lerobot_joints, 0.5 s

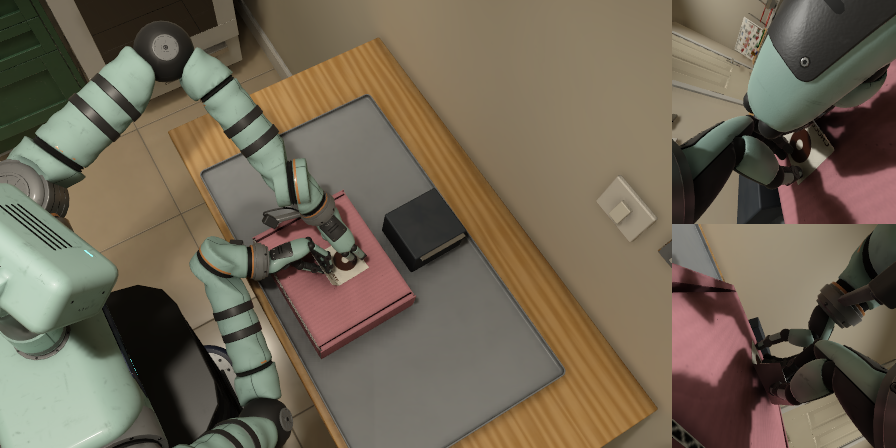R joints 40 0 -61 101 1 -140 100, 450 3 86, 50 -49 -71, 82 0 57, 0, tips 13 33 104, 17 40 105, 4 42 105. L joints 105 45 -110 104 70 -23 23, 509 19 79, 30 5 -95, -20 98 -1, 20, tips 13 -23 105, 17 -55 106, 4 -56 105. Torso joints 249. Base. Camera 247 -360 1192, 22 35 -91, 87 -50 1
{"right_j1.pos": 40.2, "right_j2.pos": -0.2, "right_j3.pos": -60.5, "right_j4.pos": 101.0, "right_j5.pos": 1.2, "right_j6.pos": -140.1, "right_j7.pos": 100.0, "right_grip.pos": 0, "right_thumb_x.pos": 13.4, "right_thumb_y.pos": 32.6, "right_thumb_z.pos": 104.4, "right_index_x.pos": 17.3, "right_index_y.pos": 40.2, "right_index_z.pos": 104.8, "right_middle_x.pos": 3.7, "right_middle_y.pos": 42.5, "right_middle_z.pos": 105.3, "left_j1.pos": 105.1, "left_j2.pos": 45.4, "left_j3.pos": -110.3, "left_j4.pos": 103.6, "left_j5.pos": 69.7, "left_j6.pos": -22.5, "left_j7.pos": 23.5, "left_grip.pos": 24, "left_thumb_x.pos": 12.9, "left_thumb_y.pos": -23.3, "left_thumb_z.pos": 104.6, "left_index_x.pos": 17.4, "left_index_y.pos": -55.3, "left_index_z.pos": 105.6, "left_middle_x.pos": 3.6, "left_middle_y.pos": -55.8, "left_middle_z.pos": 105.0, "t1.pos": 249.0, "forward.pos": 0.0, "left.pos": 0.0, "turn_left.pos": 0.0}

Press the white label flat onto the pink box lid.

{"right_j1.pos": 40.3, "right_j2.pos": -0.2, "right_j3.pos": -60.5, "right_j4.pos": 100.9, "right_j5.pos": 1.3, "right_j6.pos": -140.0, "right_j7.pos": 100.0, "right_grip.pos": 0, "right_thumb_x.pos": 15.9, "right_thumb_y.pos": 47.2, "right_thumb_z.pos": 99.1, "right_index_x.pos": 16.5, "right_index_y.pos": 31.3, "right_index_z.pos": 100.5, "right_middle_x.pos": 3.8, "right_middle_y.pos": 39.9, "right_middle_z.pos": 104.1, "left_j1.pos": 104.0, "left_j2.pos": 45.1, "left_j3.pos": -110.0, "left_j4.pos": 103.1, "left_j5.pos": 68.6, "left_j6.pos": -22.6, "left_j7.pos": 23.8, "left_grip.pos": 25, "left_thumb_x.pos": 13.0, "left_thumb_y.pos": -22.6, "left_thumb_z.pos": 103.9, "left_index_x.pos": 17.4, "left_index_y.pos": -56.1, "left_index_z.pos": 104.8, "left_middle_x.pos": 3.6, "left_middle_y.pos": -55.9, "left_middle_z.pos": 104.9, "t1.pos": 248.9, "forward.pos": -0.1, "left.pos": -0.1, "turn_left.pos": 0.0}
